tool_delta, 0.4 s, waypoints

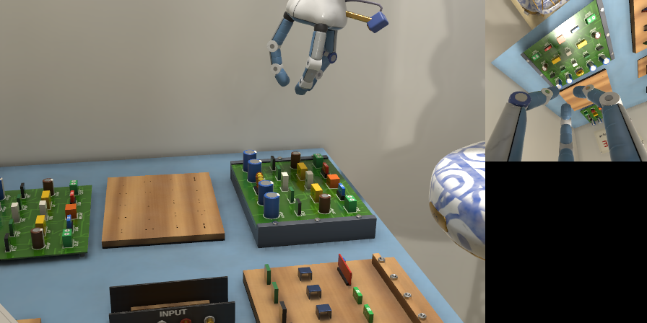R 86 263 964, -22 98 -2, -76 -19 -63, 26, tips 0 -21 146, 18 11 146, -18 10 146. Base. Camera 455, 0 38 93, 100 -1 0

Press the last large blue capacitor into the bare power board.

R545485472488491441508t500497500i503502500m497502501 B500500500
